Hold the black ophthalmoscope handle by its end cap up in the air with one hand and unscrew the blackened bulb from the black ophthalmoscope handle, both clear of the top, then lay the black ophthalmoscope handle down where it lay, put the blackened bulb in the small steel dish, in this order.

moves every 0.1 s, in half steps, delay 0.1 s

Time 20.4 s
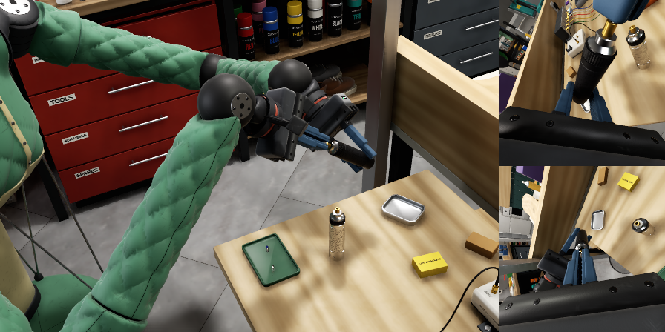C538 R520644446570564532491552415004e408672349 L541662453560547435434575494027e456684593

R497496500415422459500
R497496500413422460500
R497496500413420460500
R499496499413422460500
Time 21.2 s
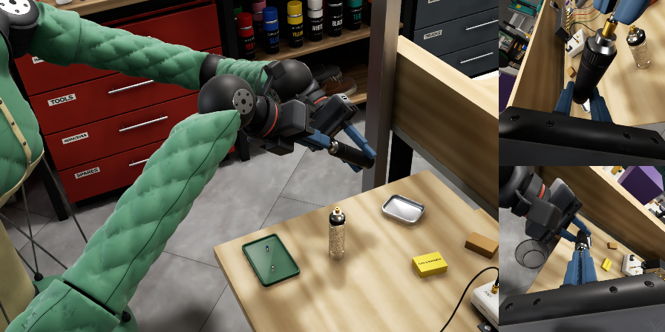C538 R520644446570564532571435474004e406642334 L541662453560547435434575494027e456684593

R497496500413422460500
R497496500416424460500
R497496500413422460500
R497496500413422460500
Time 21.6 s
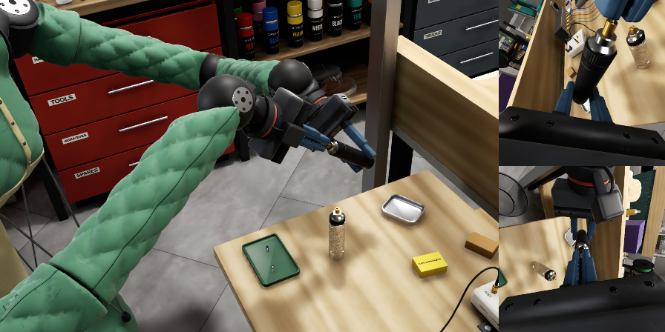C538 R520644446570563533542426553004e404629331 L541662453560547435434575494027e456684593

R497494500413422460500
R496494499415424462500
R496494499415424462500e500436500
R496494499416422460500
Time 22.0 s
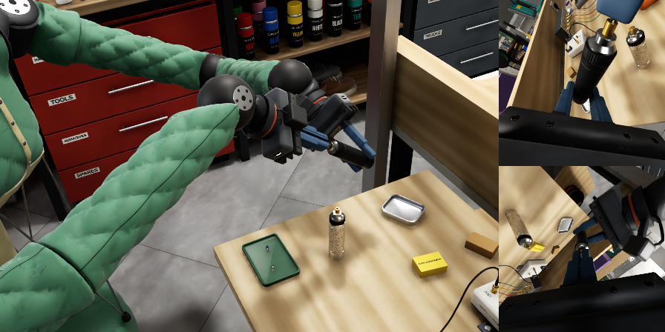C538 R520644446570564532482472594004e403616330 L540662453560547435434575494027e456684593

R496494499416424460500
R496494499427436466500
R496494499446452475500
R496494499469472486500
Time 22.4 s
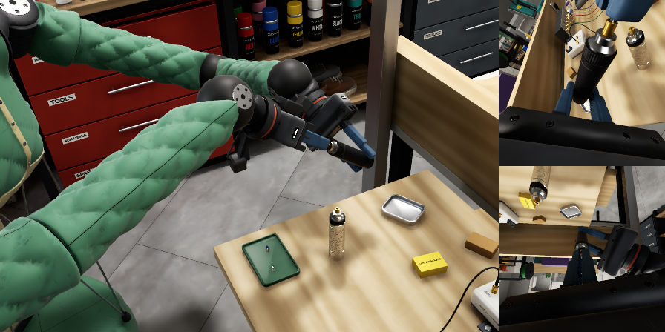C538 R520644446570563533438530573004e402605330 L540662453560547435435575494027e456685593

hold
hold
R497498500500500500500
hold
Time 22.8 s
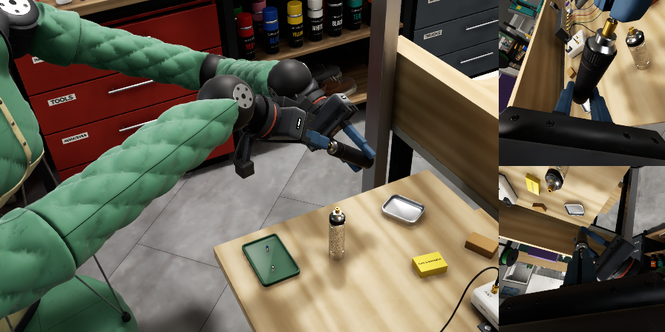C538 R520644446570564533434539564004e402604330 L540662453560547435435575494027e456684593

R497496500
hold
hold
R497496500500502500510
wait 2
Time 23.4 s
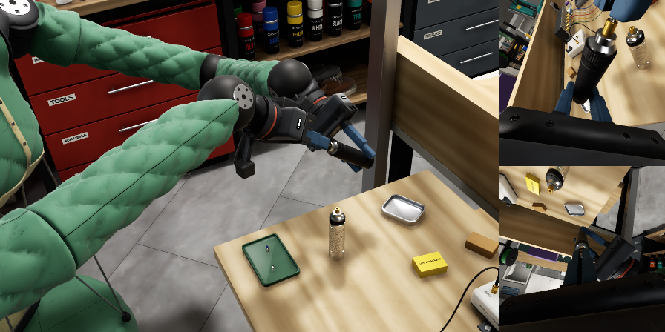C538 R520644446570564533434540563007e402604330 L540662453560547435435576494027e456684593

hold
R496494501509508503500
R496494501523522511500
R497494500544540521500
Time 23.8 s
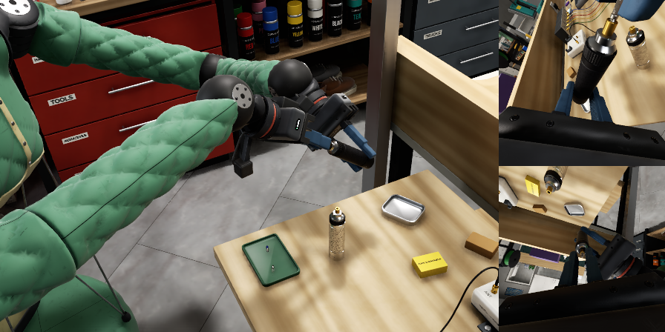C538 R520643446570564532437533571014e402605329 L540662453560547435434575494027e456685593

R499498501567560532500
R499498501580572536500
R499498501583576538500
R499498501587578540500e511566508 Le501502493
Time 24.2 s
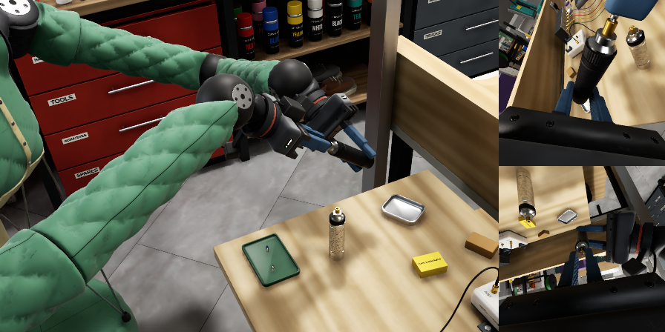C538 R520643446570564532478476595014e403617330 L541662453560547435434575494027e456685593

R499496501585578538500
R497496500585578538500
R497498500587578540500
R499500501585578538500
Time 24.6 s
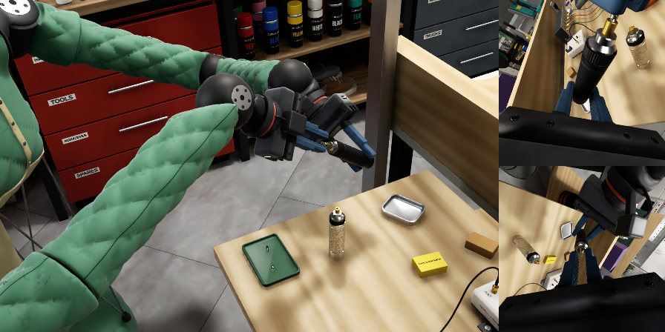C538 R520643446570564533538428559014e404630331 L540662453560547435434575494027e456684593

R499498501585578538500
R497498503585578538500e509564520
R499496501584576540500
R499496501584578540500
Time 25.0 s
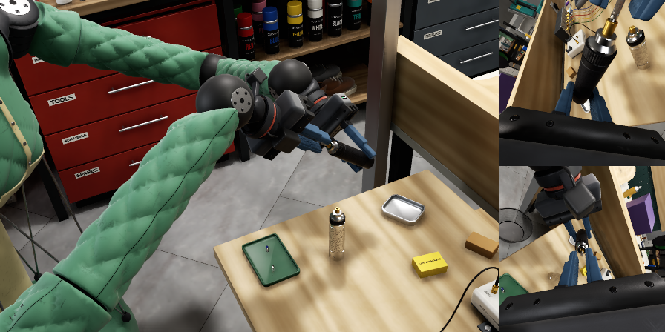C538 R520643446570564532571432481014e405643334 L540662453560547435434575494027e456685593

R499498501587578540500
R499498501584576537500
R500498500584578537500
R499496501584578540500
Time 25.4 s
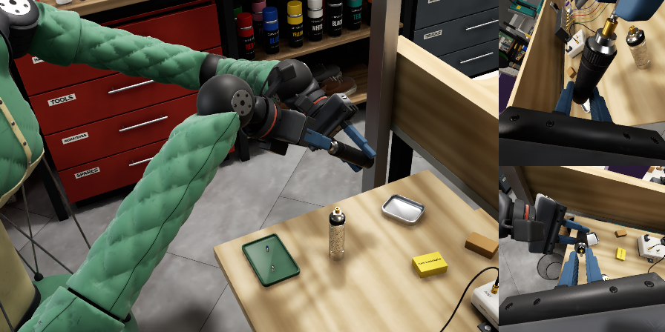C538 R520644446570564533553485416014e407658340 L541662453560547435434575494027e456685593

R499498501584578540500
R499498501583578538500
R499498501585578538500
R497496500584578537500
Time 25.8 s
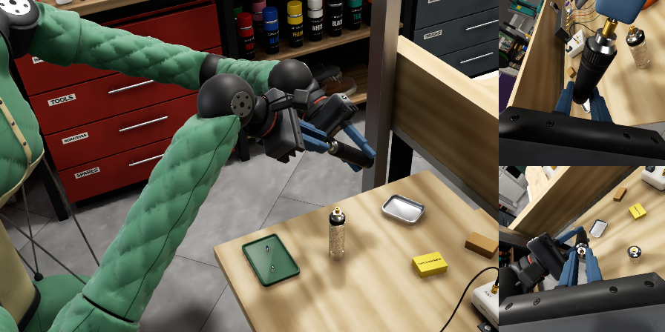C538 R520644446570564533497548413014e408673350 L540662453560547435434575494027e456685593

R497498500584578540500
R499498501584578540500
R499498501587578540500
R499498501585578538500
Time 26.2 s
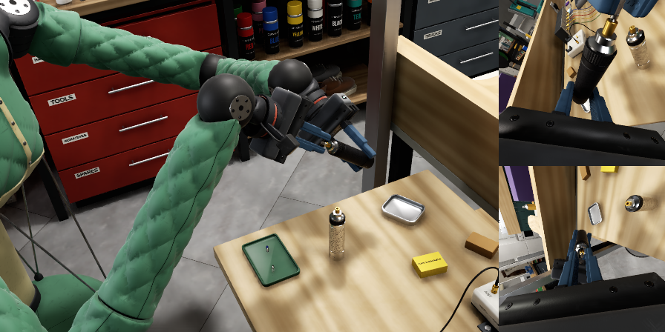C538 R520644446570564533443577472014e409689365 L541662453560547435434575494027e456685593

R497498500583578538500
R499498501584578540500
R499496501585580541500
R499496501575570534500
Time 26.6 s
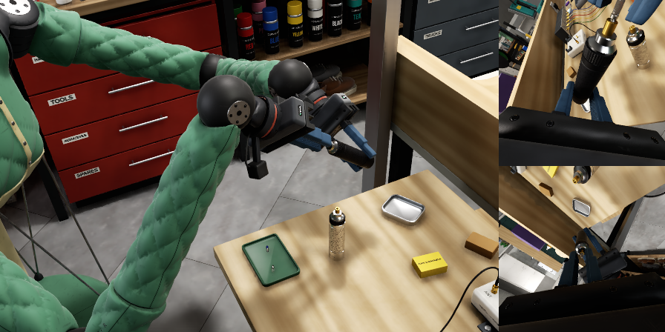C538 R520644446570564533430550551014e411703387 L541662453560547435434575494027e456685593

R497496500556552526500
R497496500534532516495
R499494499516514507500
R499496499504504501495
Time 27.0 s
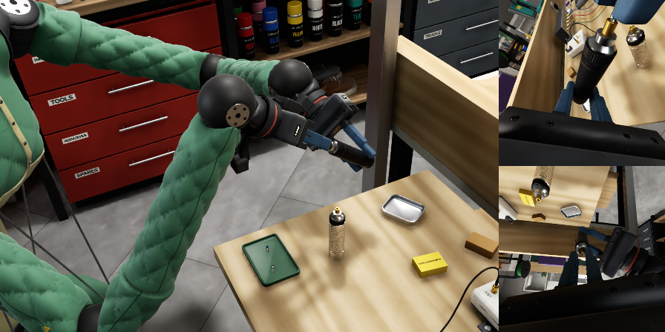C538 R520644446570564533443522579007e412708399 L541662453560547434434575494027e456685593

R499498499499500499497
R497498500499500499500
hold
R497496500493494496500
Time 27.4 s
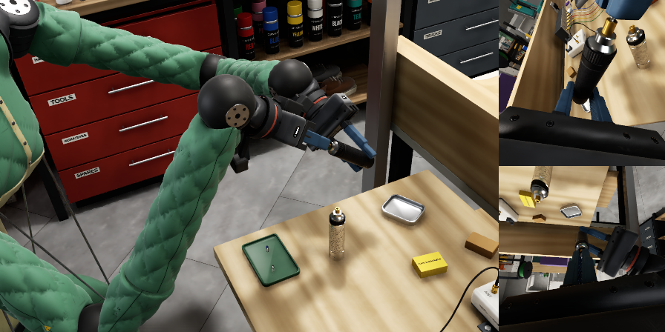C538 R520644446570564532443522579004e412708399 L541662453560547435435575494027e456685593

R497496500477478489497
R499496499456458479500
R497496497434440470500
R497496497422430463500
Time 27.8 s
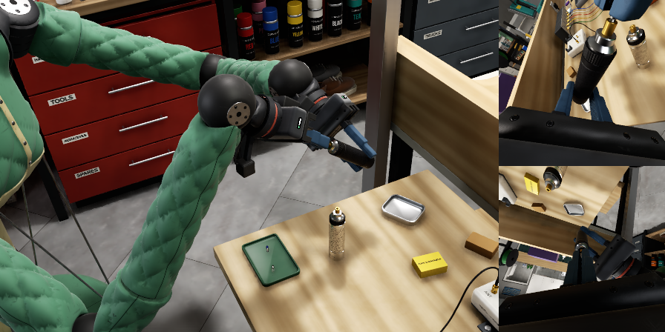C538 R520644447570564533430551550003e411703386 L541662453560547435434575494027e456684593

R497496497416424460500
R499496499415422459500
R499496499413420460500
R497496497416422460500
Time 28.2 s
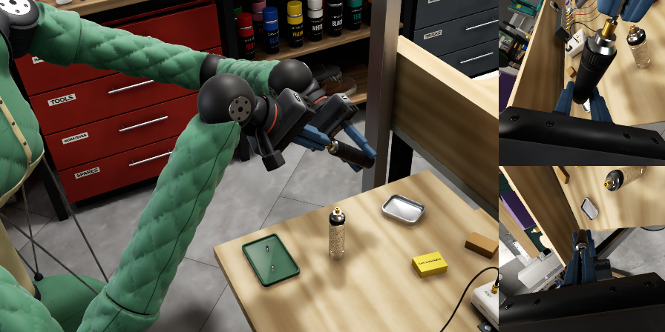C538 R520644447570564532443577471003e410688365 L541662453560547435434575494027e456684593

R497496497416424460500
R497496497415422459500
R497496500413422460500
R497496500413422460500
